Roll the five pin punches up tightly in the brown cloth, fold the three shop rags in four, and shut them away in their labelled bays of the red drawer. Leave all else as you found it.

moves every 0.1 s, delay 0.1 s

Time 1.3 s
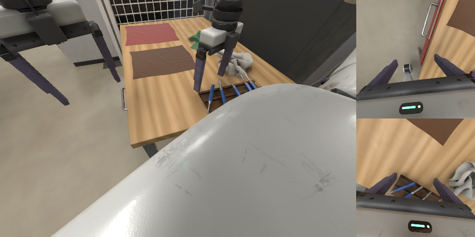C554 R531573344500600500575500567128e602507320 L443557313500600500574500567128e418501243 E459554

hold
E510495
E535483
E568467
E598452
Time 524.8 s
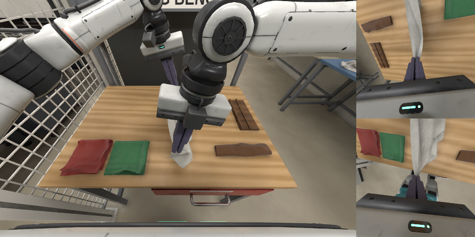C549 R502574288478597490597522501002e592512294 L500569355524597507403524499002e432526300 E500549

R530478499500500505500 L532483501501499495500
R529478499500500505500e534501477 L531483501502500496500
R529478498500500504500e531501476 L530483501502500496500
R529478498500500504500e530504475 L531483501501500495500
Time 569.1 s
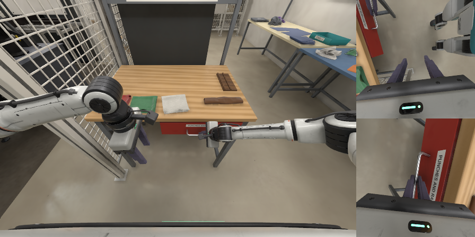C549 R537659354479583551499447585012e602557289 L471605298510599500501500400060e392550281 E500549

R500500496
R500500494
R500500493
R500500493
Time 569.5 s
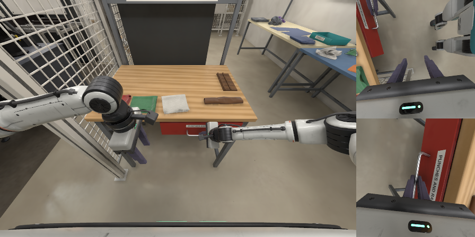C549 R537659353479583551499447585012e603557289 L471605298510599500501500400060e392550281 E500549

R500500488
R500500482499500500500
R500500479498500500500
R500500479
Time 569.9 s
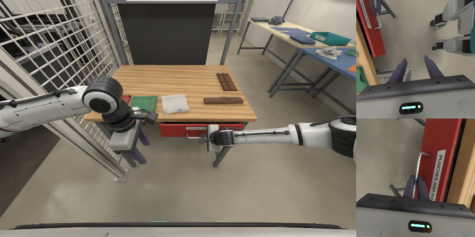C549 R537659347479583551499447585012e605558287 L471605298510599500501500400060e392550281 E500549

R500500479498500500500
R500500479497500500500
R500500480
R500500481498500500500
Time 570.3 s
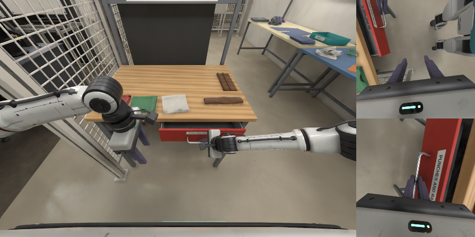C549 R537659339479584549499449586012e608558285 L471605298510599500501500400060e392550281 E500549

R500500480498500500500e505498497
R500501480497500501500
R500501480
R500501480498500500500
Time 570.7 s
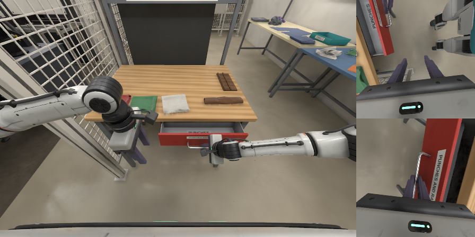C549 R537659331479585548499451587012e611558283 L471605298510599500501500400060e392550281 E500549

R500501480498500500500
R500501480497500500500
R500501480
R500501480498500500500
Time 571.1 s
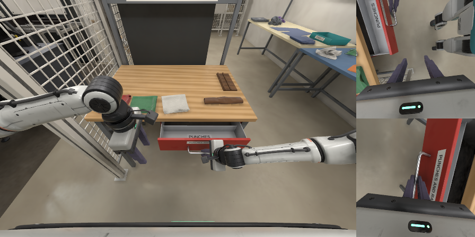C549 R537659323479586546499453588012e613559280 L471605298510599500501500400060e392550281 E500549

R500501480497500500500
R500501480
R500501480498500500500e503500497
R500501481498500500500
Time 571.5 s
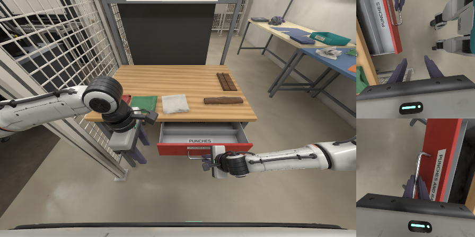C549 R537659315479587544499454589012e615561278 L471605298510599500501500400060e392550281 E500549

R500501487
hold
hold
hold
R500501493498500500500
